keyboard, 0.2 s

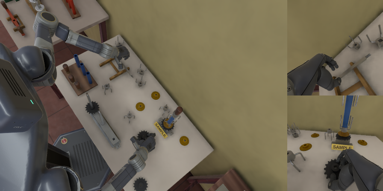R 125 1202 242, -23 84 49, 91 0 42, 24, tips 17 20 107, 16 74 108, 6 43 74, -10 41 66, -21 39 60. L -23 1129 715, -11 98 14, -80 0 -60, 30, tips 15 -24 124, 24 -69 126, 6 -69 125, -10 -40 66, -22 -39 59. Base. Camera 1946, 9 92 38, 99 -10 0

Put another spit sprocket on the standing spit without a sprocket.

R> x7 thumb 1 6 -1 index 1 -5 0
